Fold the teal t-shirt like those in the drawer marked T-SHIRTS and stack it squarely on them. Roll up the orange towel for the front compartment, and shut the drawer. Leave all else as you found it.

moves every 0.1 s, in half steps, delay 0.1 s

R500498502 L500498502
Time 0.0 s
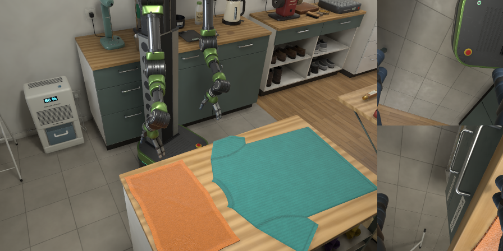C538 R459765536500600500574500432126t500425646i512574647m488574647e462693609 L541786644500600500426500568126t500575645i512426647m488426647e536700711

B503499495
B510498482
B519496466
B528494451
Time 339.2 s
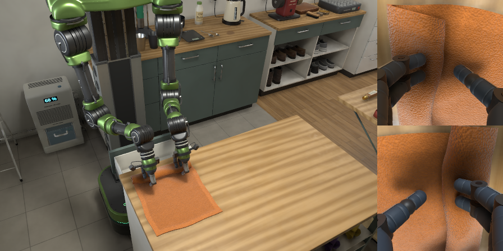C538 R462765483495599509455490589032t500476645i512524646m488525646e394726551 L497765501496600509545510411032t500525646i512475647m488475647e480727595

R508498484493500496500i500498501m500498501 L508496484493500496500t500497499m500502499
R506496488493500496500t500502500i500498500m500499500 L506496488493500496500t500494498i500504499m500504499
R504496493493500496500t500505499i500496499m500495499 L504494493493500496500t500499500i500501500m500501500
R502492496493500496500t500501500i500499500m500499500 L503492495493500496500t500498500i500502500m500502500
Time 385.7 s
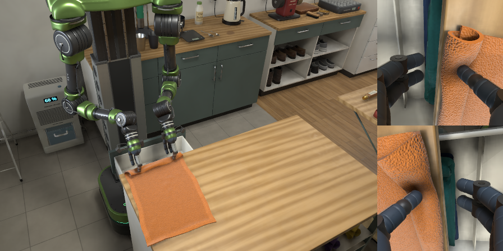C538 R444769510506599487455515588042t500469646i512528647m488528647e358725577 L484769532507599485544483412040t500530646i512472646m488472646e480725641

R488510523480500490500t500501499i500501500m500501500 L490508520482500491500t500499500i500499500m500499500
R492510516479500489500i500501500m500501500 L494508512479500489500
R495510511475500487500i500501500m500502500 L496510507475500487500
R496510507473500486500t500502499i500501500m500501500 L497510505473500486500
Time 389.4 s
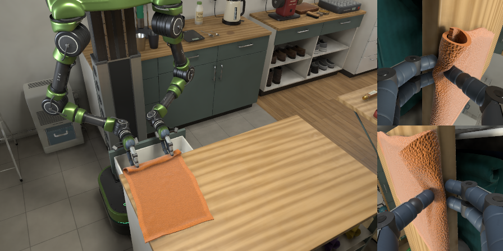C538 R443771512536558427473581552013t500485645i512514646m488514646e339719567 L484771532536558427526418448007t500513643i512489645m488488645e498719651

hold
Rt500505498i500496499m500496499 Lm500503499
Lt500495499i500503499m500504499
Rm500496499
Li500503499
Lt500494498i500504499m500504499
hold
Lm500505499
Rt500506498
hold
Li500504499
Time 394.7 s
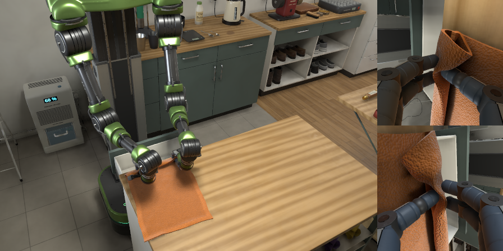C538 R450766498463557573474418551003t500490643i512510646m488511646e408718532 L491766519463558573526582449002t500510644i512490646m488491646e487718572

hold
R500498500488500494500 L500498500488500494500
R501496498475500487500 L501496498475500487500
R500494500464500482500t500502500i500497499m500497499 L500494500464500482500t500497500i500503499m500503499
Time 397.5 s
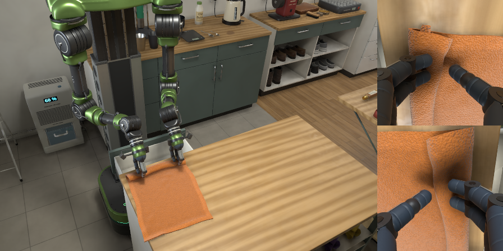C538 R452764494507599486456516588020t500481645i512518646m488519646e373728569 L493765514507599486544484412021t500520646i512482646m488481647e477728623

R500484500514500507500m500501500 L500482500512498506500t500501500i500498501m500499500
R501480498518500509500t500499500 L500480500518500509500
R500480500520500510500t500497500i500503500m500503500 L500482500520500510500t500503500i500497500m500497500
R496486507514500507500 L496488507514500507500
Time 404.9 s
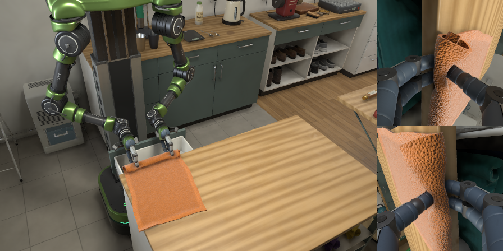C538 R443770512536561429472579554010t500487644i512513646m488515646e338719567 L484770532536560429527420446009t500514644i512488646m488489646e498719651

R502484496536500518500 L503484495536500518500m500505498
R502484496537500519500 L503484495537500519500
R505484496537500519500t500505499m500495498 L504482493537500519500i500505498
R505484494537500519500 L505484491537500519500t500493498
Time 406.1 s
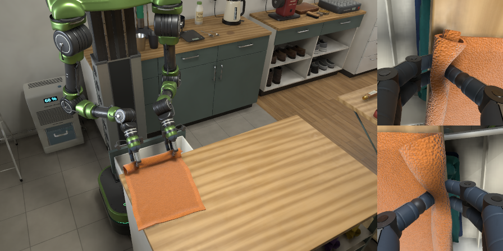C538 R444765509507599485456516588009t500488644i512513646m488516646e358725577 L486765528508599485545483412007t500512644i512488646m488488647e480725639

R508490484545500523500 L510492480545502523500m500508497
R509492482545500523500 L510494480545500523500
R509494482545500523500 L511494479545500523500
R510496480545500523500 L512494477545500523500
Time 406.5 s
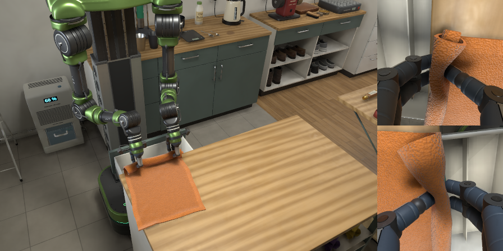C538 R445764506494599511456488589009t500489644i512513646m488516646e373728569 L488764526494599510545512411007t500512644i512488647m488487647e477728621

R510496480545500523500 L512494477545500521500
R511496479545500521500 L512496477545500521500
R511496479545500521500 L512498477545500523500
R510498480541500521500t500505499 L511500479541500521500
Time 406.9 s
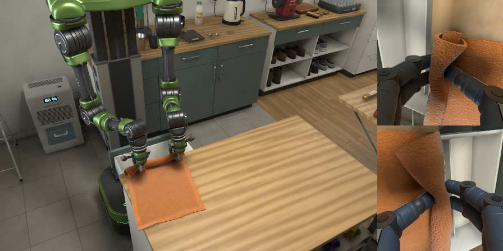C538 R447763503482592536459460582008t500489644i512513646m488516646e388728557 L489764522482592535541540418007t500511644i512488647m488487647e479728602

R508500484537500519500 L510500480537500519500
R507502486534500517500m500494498 L509502482534500517500
R507504486534500517500m500493498 L508502484534500517500
R507506486532500516500i500493498 L508504484532500516500
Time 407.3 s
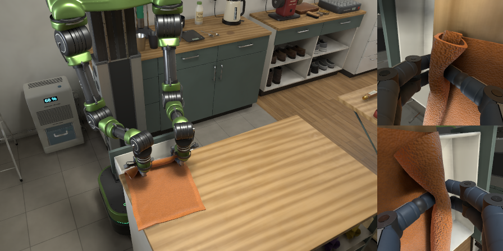C538 R448763501472579555464439570008t500489644i512513647m488516646e398725545 L491764519472579554535561429006t500511644i512488647m488487647e483724586

R507506486532500516500 L508506484532500516500
R507508486532500516500t500505498 L508508484532500516500
R506508488530500515500i500493497 L506508488532500516500
R502504492523500512500 L505504491523500512500
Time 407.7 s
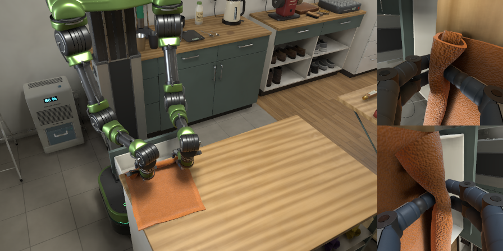C538 R450765498465564569471423557008t500489644i512513647m488515647e405720536 L492765516465564568529577443006t500511644i512488647m488487647e487719574

hold
R499498502
L498498504
hold
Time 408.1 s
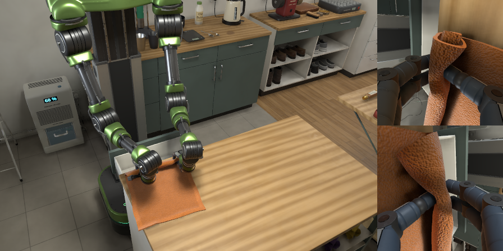C538 R450765498463557573474418551007t500490643i512513647m488515647e409718531 L493765516463557573525582449006t500511644i512488647m488487647e489716568

hold
hold
R500498500489500495500 L500498500488500494500
R501496498479500489500 L501494498477500488500m500508497
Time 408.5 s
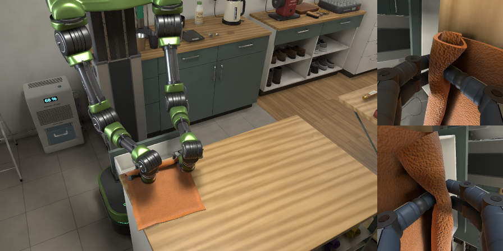C538 R450765498463557573474418551007t500490643i512513647m488515647e409717531 L492765516463558573526582449006t500511644i512488647m488487647e489716568

R501494498470500485500t500502499i500495498m500494498 L501492498468500484500t500498499i500505498m500506497
R501492498468500484500t500496501i500501499m500499499 L501492498466500483500t500503501i500499499m500500499
R502494496468500484500t500492502i500505500m500503500 L503494499466500483500t500508502i500495500m500495500
R503496495468500484500t500492502i500505500 L505496496466500483500i500495500m500495500
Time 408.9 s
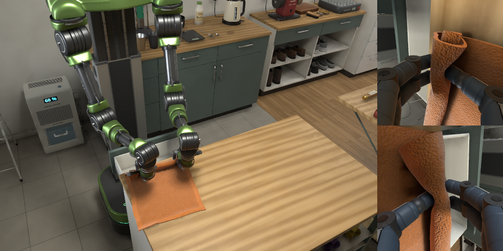C538 R450764497468571563468430563011t500487644i512514647m488516646e405721536 L493765515469572561532569435009t500513644i512487646m488486647e486719575

R504498493470500485500t500492501i500507500m500505500 L504498493470500485500t500508501i500493500m500493500
R504498493472500485500t500494500 L505498491472500485500i500496500m500496499
R505498491473500486500m500503500 L505500491473500486500i500496500m500496500
R505500491473500486500t500498500i500503500m500503500 L505500491473500486500t500503500i500496500m500497500
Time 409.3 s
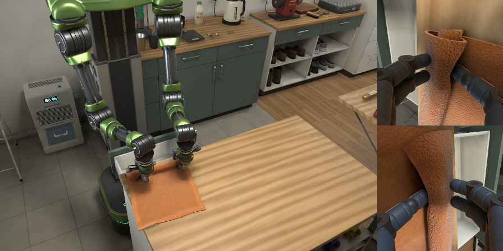C538 R451764495475583549462445574026t500478646i512521647m488520646e401724542 L494765513476585547538553424024t500522646i512480647m488480646e484723583

R504500493473500486500 L504500493473500486500i500497500
R501500494472500485500i500501500m500501500 L503500495473500486500t500501500i500499500m500499500
R501500498468500484500 L502498496470500485500
R500498500464500482500t500501500 L500498500466500483500t500498500m500501500
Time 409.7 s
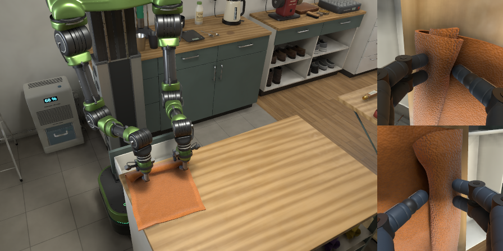C538 R452765493482592535459460582029t500476646i512523647m488522647e396726547 L495765511483593534542538417029t500524646i512478647m488478647e482725589

R499496502461500480500i500499500m500499500 L498496504463500481500t500499500i500501500
R498494504461500480500 L498496504461500480500t500499500
R498494504459500479500t500504499i500497499m500497499 L498494504461500480500t500496498i500503499m500503499
R498494504459500479500t500507498i500494499m500495499 L498494504460500482500t500492498i500506499m500506499
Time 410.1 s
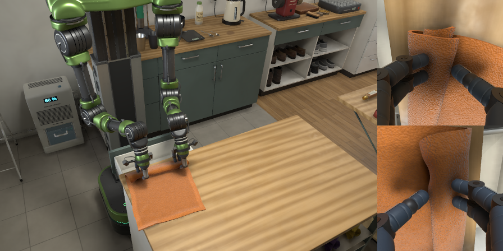C538 R452765493493599514455484588027t500477646i512522647m488522646e388728556 L495765511493599513545515412027t500523646i512478647m488479647e480727600

R498494504459500479500t500509497i500493498m500493498 L498492504460500482500t500491497i500507498m500507498
R497492505463500481500t500498501i500500501m500500501 L497492505463500481500t500500501i500500501m500501500
R498494504473500486500 L498492504472500485500t500499500i500502500m500502500
Lt500499500
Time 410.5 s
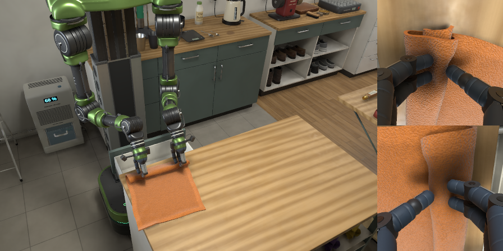C538 R453763493504600492455510589018t500482644i512518646m488518646e378729565 L495764511504600491545490411017t500517644i512483646m488483646e478729614

R500498500 Lt500499500i500502500
R500500500498500499500i500501500m500501500
Li500499500
hold
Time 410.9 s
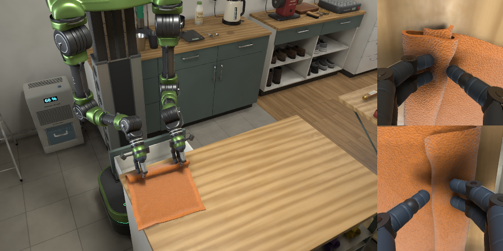C538 R453763492506599488455514588024t500479646i512520647m488520647e375728568 L495764510506599487545485412015t500517644i512484646m488484646e478728618

R498498504 Lt500501500m500500501
hold
R498498504 L498498504
R498498504 Lt500500501
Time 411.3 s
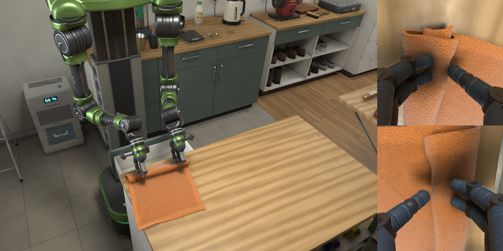C538 R453763493507599487455514588024t500479646i512520647m488520647e375728568 L495763511506599487545485412017t500518645i512483646m488483647e478728618

hold
hold
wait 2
R499500502488500494500t500501500i500499500m500499500 L499500502489500495500
R499500502477500488500 L500500500477500488500t500501500i500500501m500499500
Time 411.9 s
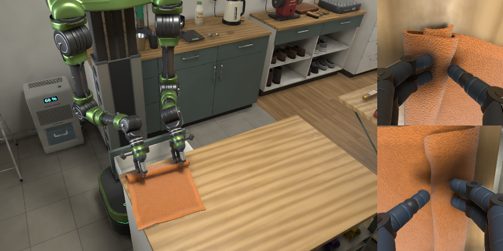C538 R452763493507599487455514588024t500479646i512520647m488520647e375728568 L495763511507599486545485412017t500518646i512483646m488484647e478728618

R499500502468500484500t500504499i500497499m500497499 L500500500466500483500t500502500i500499501m500498500
R500500500464500482500t500501500i500499500m500499500 L500500500464500482500
R502500496468500484500 L502498496468500484500i500499500
R504500493472500485500 L504498493473500486500
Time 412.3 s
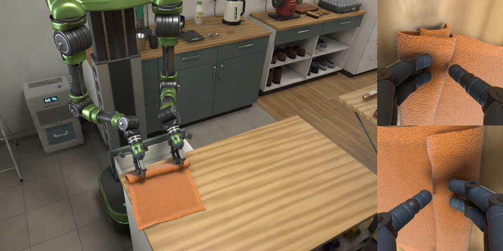C538 R453763492515594470458533584020t500481645i512518646m488518646e368727572 L496763510515594470543466416020t500519646i512482647m488482647e477728626

R505498489475500487500 L505498489475500487500
R506498488477500488500 L505500487477500488500
R507496486479500489500 L507498486479500489500
R507496486479500489500 L507498486479502489500
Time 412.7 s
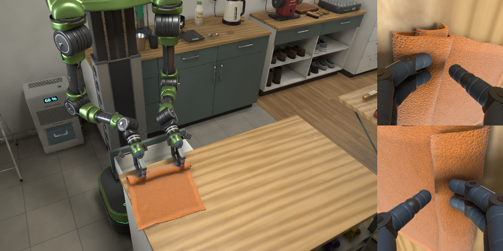C538 R454763490522588457461548579021t500480646i512519647m488519647e363726575 L497763508522587457540451422021t500519646i512482647m488482647e478727631

R507498486482498491500 L507496486482502491500
R507498486485498494500 L506498485486502493500
R508498484488500494500 L506496483488500494500
R509498482488500494500 L508498484488500494500m500499499
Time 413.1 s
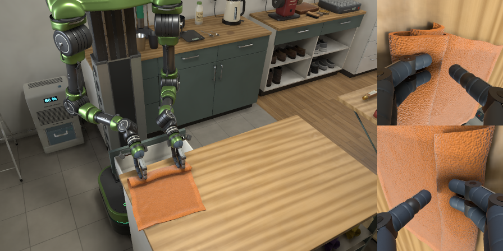C538 R455762487526582449463557573021t500480646i512519647m488519647e362726576 L498762505526582448536442427021t500520646i512482647m488482647e478727633

R509498482488500494500 L508498484488500494500
R508498484489500495500 L508498484489500495500
R505498489 L505498489
hold
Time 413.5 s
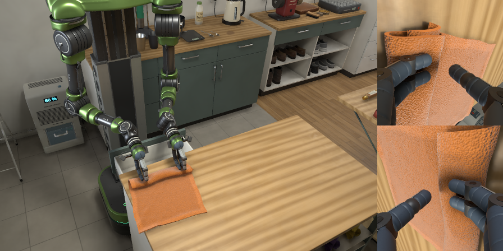C538 R457762484529578444465563569021t500480646i512519647m488519647e363726575 L499762502529577443534436431021t500520646i512482647m488481646e478727632

R500498500498500499500 Lm500500501
hold
hold
hold
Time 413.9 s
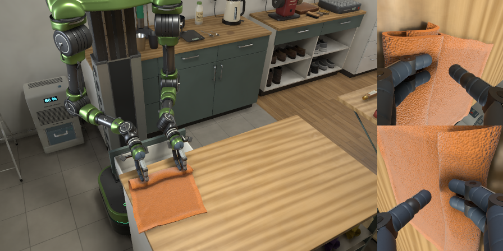C538 R457762484529577443465564569021t500480646i512519647m488519647e363726575 L500762501529577443534436431021t500520646i512482647m488481647e478727632

hold
R500500500
R501500498 L500500500
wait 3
Lm500501500
hold
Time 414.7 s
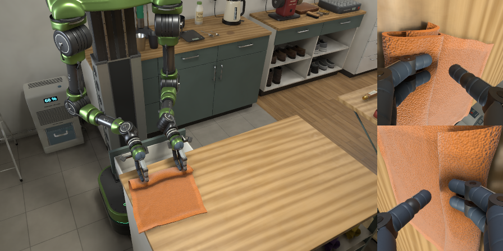C538 R457762483529577443465564569021t500480646i512519647m488519647e363726575 L500762501529577443534436431020t500520646i512482647m488482647e478727631

hold
hold
hold
hold
Lm500499500
hold
Li500499500
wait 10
Li500501500
hold
hold
hold
Li500499500
hold
hold
hold
hold
hold
Li500500501
hold
hold
hold
hold
hold
hold
Li500500499
hold
Li500499499
Li500499500
hold
hold
hold
hold
hold
hold
R495492497512502506500t500501500i500499500m500499500 L500492500511498505500t500499500i500501501m500501500
R491486495523502512500 L499486497521498511500t500498500i500502500m500502500
R490482493534500517500t500504499i500497499m500497499 L497482496530500515500t500496499
R494484495537498519500t500501500i500499500m500499500 L496484495536502518500t500498500i500502500m500502500
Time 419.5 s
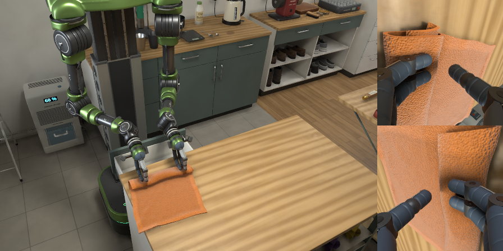C538 R456761483526581447464559572020t500481646i512518647m488518647e365727574 L500761501528580447537440429019t500519646i512482647m488482647e478727630

R495486497537498519500t500503499i500497499m500498499 L495486497536502518500t500497499i500503499m500502499
R497488501537498519500t500504498i500497499m500497499 L494488499536502518500t500496499i500504499m500503499
R495492504532498516500t500502499i500499499m500498499 L494490504532502516500t500498499i500502499m500501499
R495494509528498515500t500496501i500503501m500503501 L493494510528502515500t500504500i500497500m500497500
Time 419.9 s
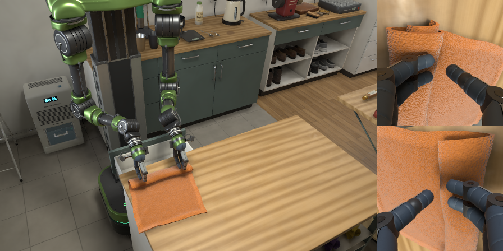C538 R455760482517592465459539583014t500484645i512515646m488516646e372728570 L499760501518591464541459419013t500515645i512485646m488485646e478728621

R493498514523500512500t500492501i500507501m500507501 L491498518525500513500t500508501i500493501m500494501
R491498518521500511500t500493501 L488500523523500512500i500494501m500495501
R489500521521500511500t500493500i500507500m500507500 L487502525523500512500t500508501i500492501m500493501
R489502521521500511500m500504500 L486502527523500512500t500504500i500495500m500495500
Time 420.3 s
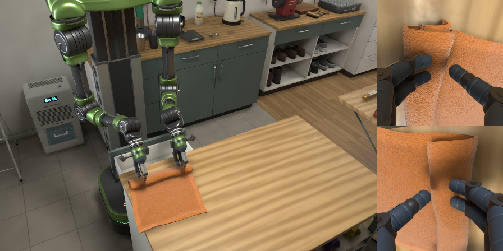C538 R454759484510597480456523587024t500479645i512520646m488520646e377728566 L498759503511597478543476413022t500520645i512481646m488481646e478729615

R489504521521500511500t500494500i500506500m500506500 L487504525523500512500t500507500i500493500m500493500
R491506518520500510500 L489506521521500511500t500503500i500497500m500496500
R492512516511500505500t500496500i500504500m500504500 L491512518511500505500t500505500i500496500m500495500
R493518514498500499500t500496500i500504500m500504500 L493518514498500499500t500504500i500496500m500496500
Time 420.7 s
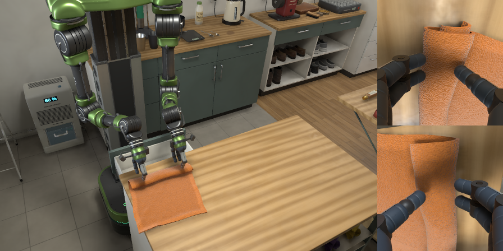C538 R452760488504600492455509589036t500473645i512526646m488526646e380729564 L495760507504600491544490411036t500527645i512474647m488474647e478728611

R494524512491500495500 L494524512489498495500
R495526511488500494500 L495526511488500494500
R496526507489500495500 L496526507489500495500
R498524504493500496500 L498522504
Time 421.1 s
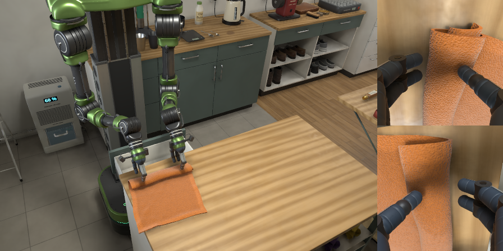C538 R451764490505599490455512589044t500469645i512530646m488530646e377728566 L495764509505599489545488411043t500531645i512471647m488471647e478729615

R499518502495500497500 L499518502495500497500
R499512502 L499512502
R496506507 L496508507
R494502512498500499500 L494504512498500499500
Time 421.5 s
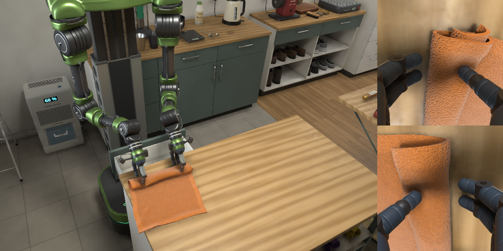C538 R451767490507599486455516588044t500468645i512530646m488530646e375728568 L494767510507599485544484412043t500531645i512470647m488470647e478728618

R489500521t500501501 L488500523
R485500530498500499500 L485500533
R480500539 L481500542498500499500
R478500543t500502500 L477500545
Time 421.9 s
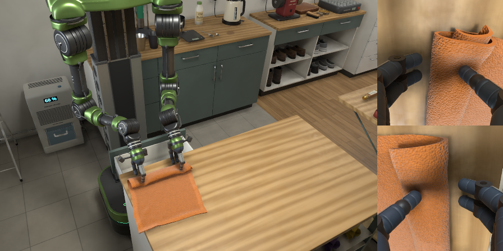C538 R450767492507599485455517588045t500468646i512530646m488530646e372728570 L493768512508599485544483412044t500532645i512470647m488470647e477728622

R477500545498500499500 L476500546
R477502545 L476500546m500499500
R477502545496500498500 L476500546496500498500
R477502545495500497500t500502499 L477502549493500496500
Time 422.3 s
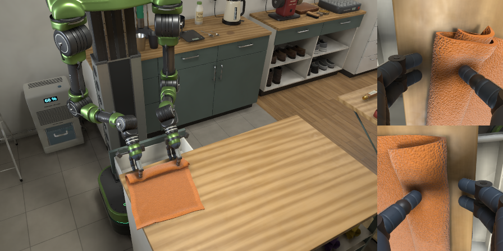C538 R446767499508598484455518588045t500468646i512530646m488530646e365727575 L489768520508598484544482412044t500532645i512470647m488470647e478727630

R476502546493500496500 L474502552491500495500
R475502548491500495500t500501499i500501500m500501500 L473502553491500495500i500499500
R475502548491500495500 L474502550491500495500
R477504545491500495500 L476504546491500495500t500501500
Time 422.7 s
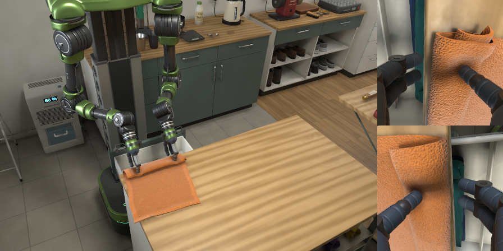C538 R443768507510598480456522587044t500469645i512530646m488530646e356725578 L485768528510597479544477413045t500532645i512470647m488470647e480725640

R482504536489500495500 L481504537491500495500
R487506525489500495500t500499500i500501500m500501500 L486504527489500495500i500499500m500499500
R492506516482500491500 L492506516481500493500
R495508509475500487500t500499500i500501500m500501500 L496510512475500487500t500501500i500499500m500498500
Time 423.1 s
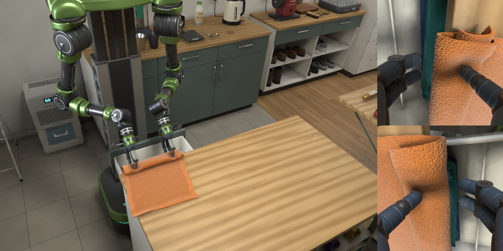C538 R440768513513596474457529585045t500468645i512531646m488531646e347721580 L482768534513596474543471415046t500533645i512469647m488469647e485722648

R496512507468500484500t500499500 L496512507468500484500i500499500m500499500
R497512505466500483500i500501500m500501500 L497514505466500483500i500498500m500499500
R498514504464500482500t500499501 L498514504464500482500i500499500m500499500
R499514502466500483500 L499514502465500484500i500499500
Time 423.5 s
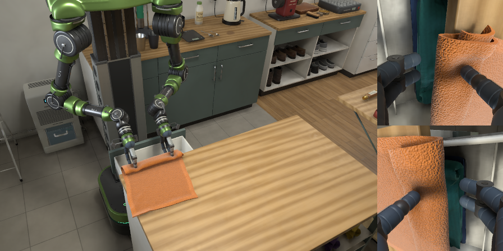C538 R439770514520589459460545580048t500466645i512532646m488532646e339719577 L482770535521589459540454421049t500534646i512468647m488468647e491719653

R502510501475498487500 L497510501474502489500
hold
hold
hold
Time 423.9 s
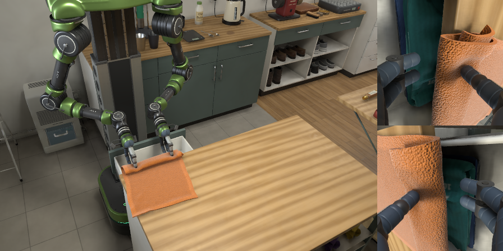C538 R439771514527580446464560571049t500465646i512532646m488532646e336717573 L482772535527580446536440429049t500534646i512468647m488468647e497718654

hold
Rt500501499
hold
Lt500499500
R500502500t500501500
hold
hold
R500500500
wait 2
R501504498489502495500t500502500i500499500m500499500 L501504498489500495500t500497500i500502500m500502500
R502508496480502490500t500506499i500496499m500496499 L502506496480500490500t500494499i500505499m500505499
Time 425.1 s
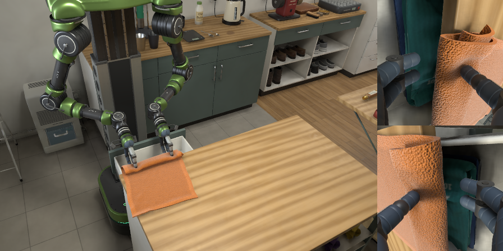C538 R439771514527580446464560571049t500466645i512532646m488532646e336717573 L482772535527579445536439429049t500534646i512468647m488468647e497718654

R503510495473500486500t500501500i500499500m500499500 L503508495473500486500t500499500i500501500m500501500
R503508495472500485500t500504500i500497500m500497500 L503508495472500485500t500495499i500504499m500504499
R503506495473500486500t500501500i500500501m500500501 L503506495473500486500t500499500i500501500m500501500
R502502496475500487500t500504500i500497500m500497500 L502504496475500487500t500496500i500503500m500503500
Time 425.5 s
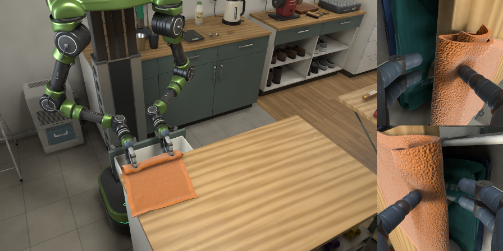C538 R440773513532570436468571563045t500468645i512530646m488530646e336718570 L482773534532570436532428438043t500531645i512470646m488470646e499718652

R503502495477500488500m500497500 L502502496477500488500t500500501i500499500m500499500
R504500497480498490500t500502500i500498500m500498500 L502500496480500490500t500497500i500502500m500502500
R504498497484498492500t500505499i500496499m500496499 L502498496486500493500t500497500i500502500m500502500
R502496496489500495500t500504500i500496500m500495500 L502496496489500495500t500495500i500504501m500508501
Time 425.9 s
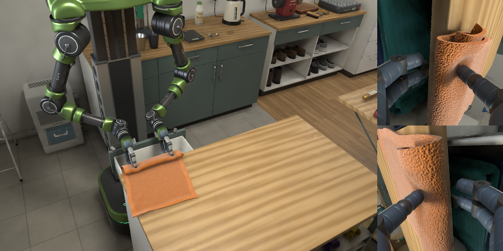C538 R440773512536558427474581552039t500471645i512528646m488527646e337718567 L483773533536558427526419448040t500529646i512472646m488472646e500719649

R502494496493500496500t500504500i500496500 L500494496493500496500t500495500i500504500m500504500
R502492496t500504501i500496501m500496501 L502494496t500495500i500504500m500504500
R502492496500500500500t500504500i500496500m500496500 L502492496t500495500i500505500m500505500
R502492496504500502500t500504500i500496500m500495500 L502492496504500502500t500495500i500505500
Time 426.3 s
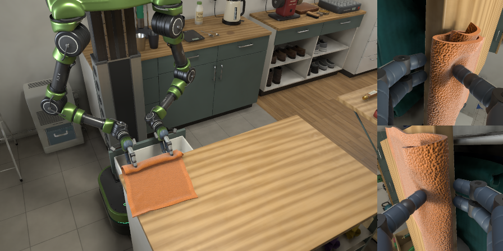C538 R441772511538554425476584548031t500475645i512524646m488523647e338719567 L483772533538553424524415452029t500523645i512476646m488477646e500720648

R501494498505500503500t500505500i500495500m500495500 L501492498505500503500t500495500i500505500m500505500
R501494498505500503500i500495500m500495500 L501494498505500503500t500496500i500505500m500505500
Rt500505500i500495500 L500496500504500502500t500499500i500501500m500501500
Rt500503499i500498499m500498499 Lt500496498i500503499m500503499
